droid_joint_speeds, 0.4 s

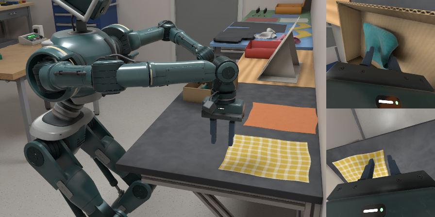R joints 102 26 -103 58 -77 89 -59, 598 -204 882, 0 0 -100, -100 -1 0, 38. L joints 102 74 -114 113 60 -98 36, 401 473 812, 3 57 -82, -5 -82 -57, 37. Torso joints 262. Base. Camera 800 -1125 1358, -35 86 -37, 93 37 -4

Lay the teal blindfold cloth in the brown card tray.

[0.00, 0.00, 0.00, 0.00, 0.00, 0.00, 0.00, 0.66, 0.25, -0.05, 0.05, 0.09, 0.31, -0.17, 0.00, 0.66, 0.001, 0.000, 0.000, 0.000]
